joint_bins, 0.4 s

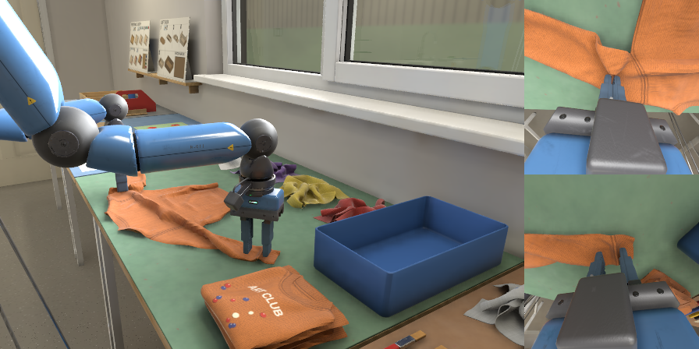R joints 14 19 73 0 -92 -54, 536 -329 805, 0 0 -100, 65 -76 0, 30. L joints -6 -5 102 0 -97 -5, 405 184 802, 0 0 -100, -18 -98 0, 4. Torso joints 723. Base. Camera 140 -965 1209, 51 80 -32, 84 -54 0

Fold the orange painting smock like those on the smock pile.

127 125 138 128 121 136 88 128 128 128 128 128 128 5 128 128 128 128
